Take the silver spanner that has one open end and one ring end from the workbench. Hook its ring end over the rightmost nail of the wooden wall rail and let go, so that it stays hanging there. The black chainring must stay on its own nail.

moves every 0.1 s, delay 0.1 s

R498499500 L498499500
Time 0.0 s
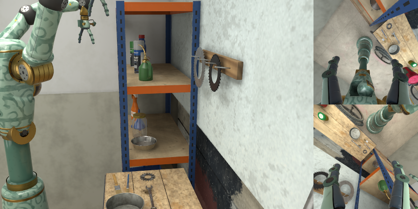C516 R445497538500600500420500560083t500451596i500549597e420486489 L416527607500600500580500440083t500550596i500451597e354497600

hold
hold
L497500499
hold
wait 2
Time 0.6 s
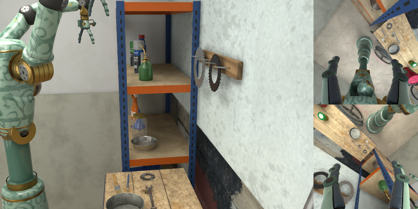C516 R445497538500600500420500560083t500451596i500549597e420486489 L416527607500600500580500440083t500550596i500451597e354497600

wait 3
R497501499 L498501500
R497506499e501507501 L498506500e502513506
R498513500e501514502 L498513499e503524510
R498518500e501519502 L498518500e503529510
R498523500e501521500 L498523500e502530510
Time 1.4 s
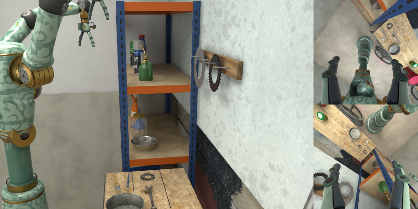C516 R445502538500600500420500560083t500450596i500549597e421489489 L416531607500600500580500440083t500550596i500451597e355502602

R498525499e501521499 L497525500e501530509
R498521499e501521500 L497522500e502527506
R497519500e501520502 L498519499e503525504
R497519500e501519502 L498519499e503525504
R498518500e500519502 L498518500e502524503
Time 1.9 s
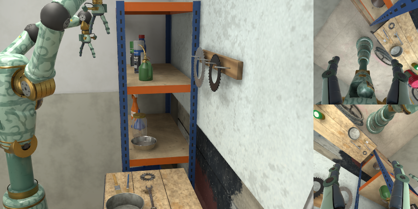C516 R445515538500600500420500560083t500450596i500549597e421503488 L416545607500600500580500440083t500550596i500451597e355520607

R498518500e501519502 L498518500e503524503
R498519500e501519502 L498519499e502524503
R498519499e501519502 L497519499e502524503
R498519499e500520502 L497519500e502525503
R498519500e501521502 L498520500e503526503
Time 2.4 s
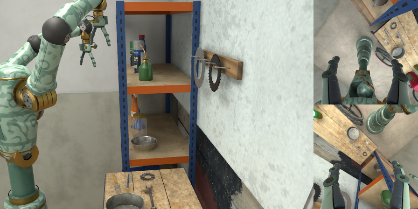C516 R445525538500600500420500560083t500450596i500549597e421511488 L416555607500600500580500440083t500550596i500451597e356530608

R498519500e501520502 L498520500e504527503
R498518499e500520502 L498518499e504526503
R497514499e499519504 L498513499e504524501
R497507499e500512504 L498507499e504517500
Le503509501
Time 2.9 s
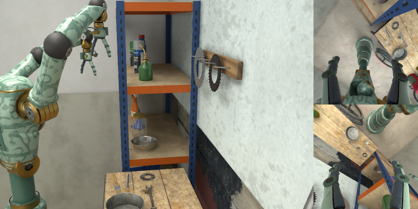C516 R445534538500600500420500560083t500450596i500549597e421523489 L416564607500600500580500440083t500550596i500451597e357544609

hold
hold
R498500500
hold
R501504500501501500500t500507499i500491498
R506512501503503502500t500512496i500488496e513509495
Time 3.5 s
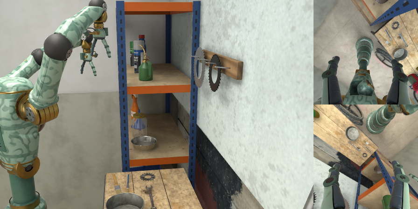C516 R445534538500600500420500560083t500450596i500549597e421524489 L416564607500600500580500440083t500550596i500451597e358546610

R512520501506505505500t500512495i500489494e522516492
R519529501508507507500t500510492i500488490
R523536501509509508500t500513491i500489491
R525541502510511509500t500511493i500490494
R525544502510512510500t500507496i500490497
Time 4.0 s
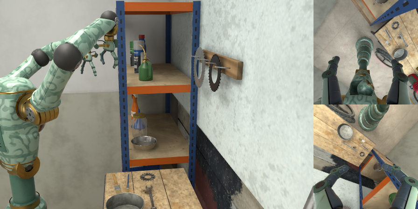C516 R456550539489598514430482569045t500472587i500527587e433535482 L416564607500600500580500440083t500550596i500451597e358546610

R525546502510512510500t500508498i500494499 L497500500
R524547502510512509500t500511498i500496498
R523547501510513509500t500504500i500498500
R522547501510513510500t500504499i500492497
R521548501509513509500t500509496i500482491
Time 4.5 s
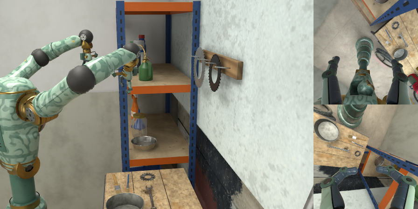C516 R468573541478591535451459577026t500483583i500520584e441549476 L416564607500600500580500440083t500550596i500451597e357546610

R519549500509514508500t500517490i500476481
R517550500509514508500t500495502i500506503
R514550500508515508500t500489505
R512550499507516507500
R510550498507516505500
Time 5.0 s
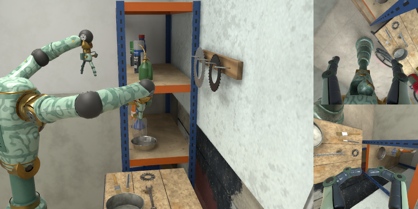C516 R480603542476578558484438577019t500484584i500513583e446568471 L416564607500600500580500440083t500550596i500451597e357546610

R507549498506517504500i500503501
R504546498506518502500
R502542498505518500500
R500539498504519499500
R498536498503519498500
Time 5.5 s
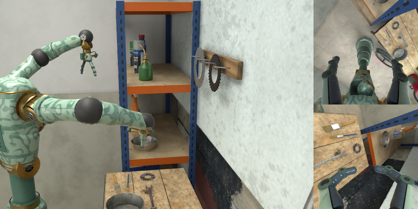C516 R484627542491571570509430571026t500481584i500518585e446571471 L416564607500600500580500440083t500550596i500451597e357546610

R497532498502518497500
R496528498502518496500
R496525498501519496500
R497523499500519496500
R498522500499519496500
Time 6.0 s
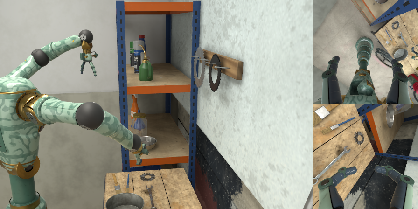C516 R484644541520567571529426561026t500481584i500518585e447575470 L416564607500600500580500440083t500550596i500451597e357546610

R499520500498519497500
R500519500498518499500
R503518500497518501500
R504516501495518504500
R504515501494517506500
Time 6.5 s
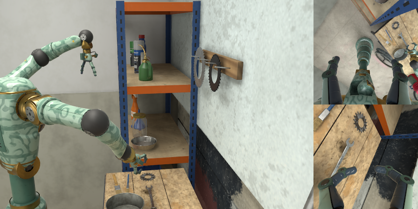C516 R485656541545569557547427551026t500481584i500518585e450583474 L416564607500600500580500440083t500550596i500451597e357546610

R505514501494516508500
R505513501495515511500
R504512502495513512500
R504512502494512513500
R504511501493512513500
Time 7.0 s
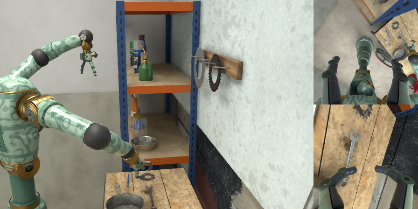C516 R489665542546582535571443541026t500481584i500518585e450595477 L416564607500600500580500440083t500550596i500451597e357546610

R503510501494511514500
R503509501494511514500
R502509501493510514500
R502509501493510514500
R501508501493510515500
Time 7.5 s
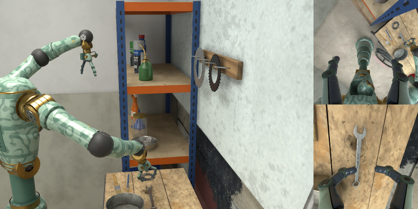C516 R491671542527595516591470529026t500481584i500518585e451605484 L416564607500600500580500440083t500550596i500451597e357546610

R501508501494509514500
R500507501494507512500
R499505500495505509500
R499503499496504507500
R499502499498503505500
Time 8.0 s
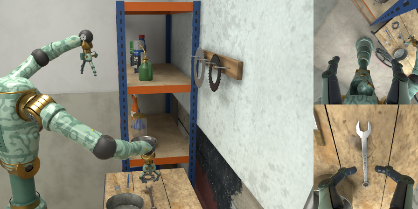C516 R492676543503600501599497516026t500481584i500518585e452613496 L416564607500600500580500440083t500550596i500451597e357546610

hold
hold
hold
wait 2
R497498499
hold
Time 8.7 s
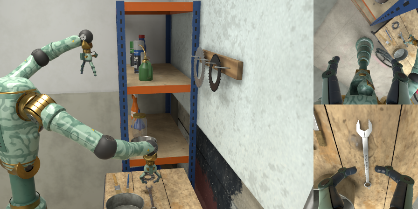C516 R492677543500600500599500514026t500481584i500518585e452613497 L416564607500600500580500440083t500550596i500451597e357546610

hold
R498498500
hold
hold
R499503498
R500509496
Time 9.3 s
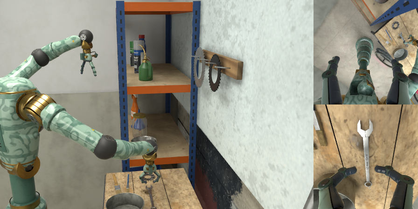C516 R492676542500600500599500514026t500481584i500518585e452613497 L416564607500600500580500440083t500550596i500451597e357546610

R501515494499500500500
R502519494
R501519496
R500517497
R499513498
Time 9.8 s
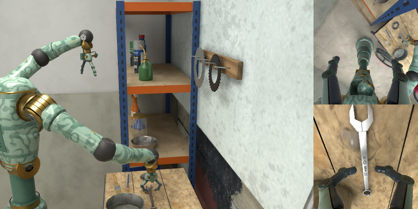C516 R493686540499600499599501514026t500481584i500518585e451617500 L416564607500600500580500440083t500550596i500451597e357546610

R498509499
R498504499500500499500
hold
hold
hold
R499500500
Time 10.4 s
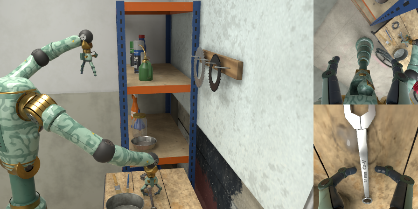C516 R493690540500600499599500514026t500481584i500518585e449619502 L416564607500600500580500440083t500550596i500451597e357546610

R499502500
R498502500
R498502499
R498502499
R498502500
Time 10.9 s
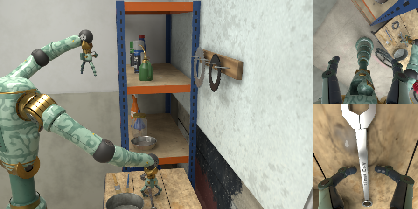C516 R493691539500600499599500514026t500481584i500518585e449619503 L416564607500600500580500440083t500550596i500451597e357546610

R499502500
R498503500
R498498500
hold
Ri500500501
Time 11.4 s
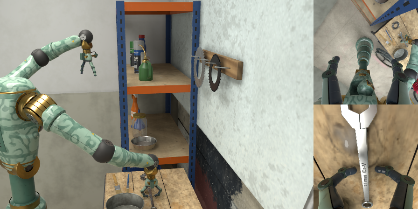C516 R493692539500600499599500514027t500481584i500518584e449620504 L416565607500600500580500440083t500550596i500451597e357546610

R498499500
hold
hold
R498498500
R498496500t500505500i500495500
hold
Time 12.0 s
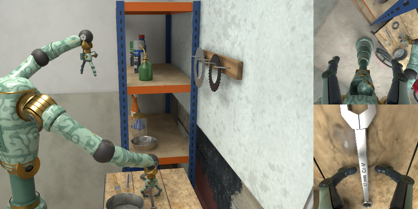C516 R493692540500600499599500514026t500481584i500518585e449620504 L416564607500600500580500440083t500550596i500451597e357546610

Ri500495500
Rt500502500i500495500
Rt500502500i500495500
Rt500502500i500495500
Rt500503500i500495500
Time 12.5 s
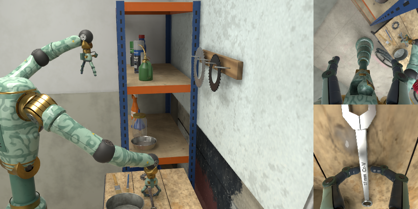C516 R493691540500600499599500514013t500487584i500510585e449619503 L416564607500600500580500440083t500550596i500451597e357546610

Rt500498500i500495500
Ri500497500
Rt500502499i500497498
Rt500505498i500495496
Rt500505498
Rt500505498i500494497
hold
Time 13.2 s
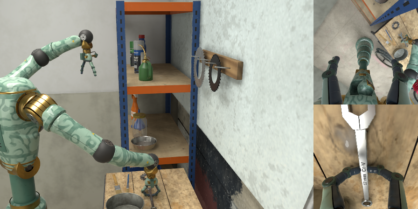C516 R493691540500600499599500514009t500488584i500507585e449619503 L416564607500600500580500440083t500550596i500451597e357546610

hold
R498492499
R499484499
R500475498
R500467496500499499500
R502459493501496496500
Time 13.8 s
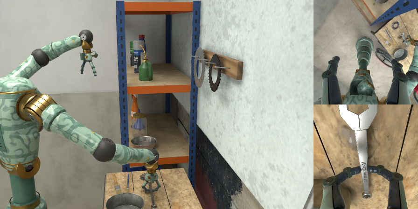C516 R493683539501600499599500515008t500488584i500507585e450617500 L416564607500600500580500440083t500550596i500451597e357546610

R504453491501492492500
R505452489500489490500
R506454488500488488500
R507455486500488487500
R508455485499488487500
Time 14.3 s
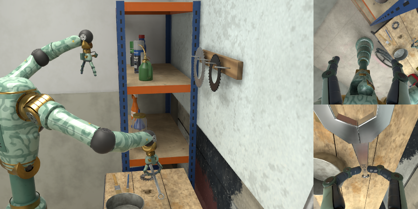C516 R497659534518598502593483532008t500488584i500507585e453602485 L416564607500600500580500440083t500550596i500451597e357546610

R508456484498487487500
R509457484498487487500t500504499i500494497
R510458484498488487500t500503500
R510460484497489487500t500503502i500500503
R506475489498493491500t500504501
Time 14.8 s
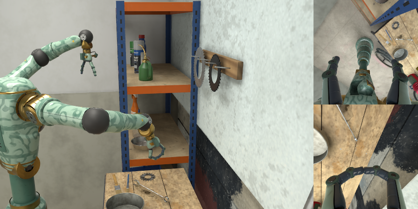C516 R504636525541591505576463553000t500493583i500501583e450580474 L416564607500600500580500440083t500550596i500451597e357546610

Rt500504501
Rt500502499i500499499
R498499500t500502498i500495497
R495502504499499501500t500500498i500498498
R491507510499498503500t500494501i500506500
